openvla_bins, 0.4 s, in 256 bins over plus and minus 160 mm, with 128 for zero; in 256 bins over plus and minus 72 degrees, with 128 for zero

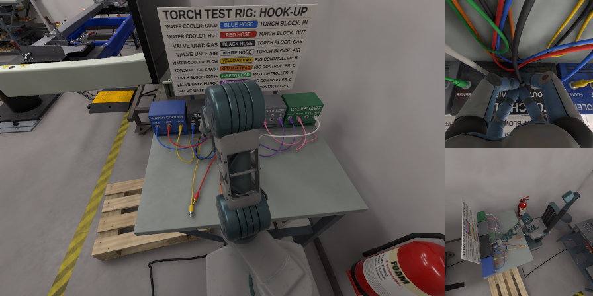R -54 -102 890, -10 -8 99, -76 -63 -13, 3, tips 0 -13 155, 24 0 160, 0 9 154, -9 0 154. Base. Head -6 49. Camera 688, 0 -66 -75

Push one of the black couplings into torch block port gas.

128 128 127 136 123 124 0 128 128 128 129 128 129 128 128 128 128 128 128 128 128 128 128 128
